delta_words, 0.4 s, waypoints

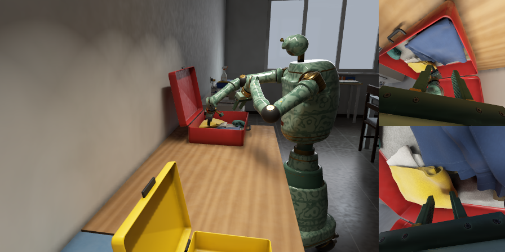R 146 548 2147, -3 82 57, -34 53 -78, 33. L 297 374 1829, -31 81 50, -84 1 -54, 43. Base. Camera 621, 0 26 97, 100 1 0

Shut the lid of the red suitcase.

R right 8 up 46 near 20 tipnear 3 ccw 1 tipleft 1 L right 0
